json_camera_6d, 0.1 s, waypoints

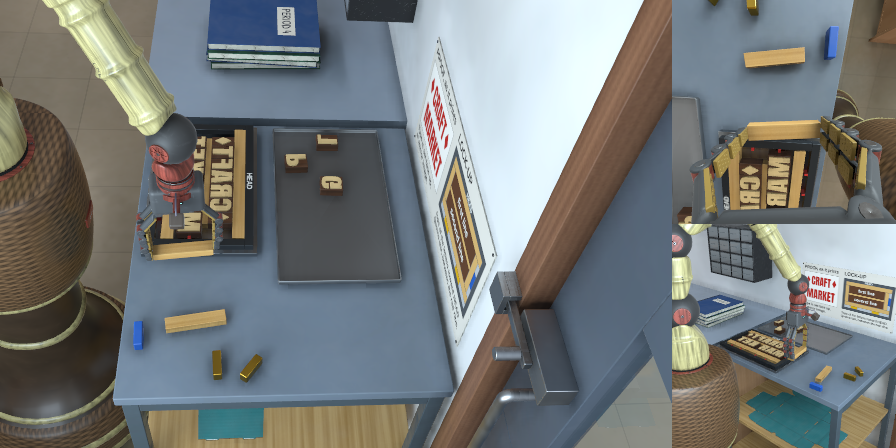R -290 41 1378, -9 64 76, -98 8 -19, 111. Base. Camera 1197, 9 -63 -77
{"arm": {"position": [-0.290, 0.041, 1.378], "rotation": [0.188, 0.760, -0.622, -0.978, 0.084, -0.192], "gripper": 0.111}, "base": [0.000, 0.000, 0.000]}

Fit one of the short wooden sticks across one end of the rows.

{"arm": {"position": [-0.290, -0.012, 1.423], "rotation": [0.161, 0.767, -0.621, -0.983, 0.066, -0.173], "gripper": 0.102}, "base": [0.000, 0.000, 0.000]}
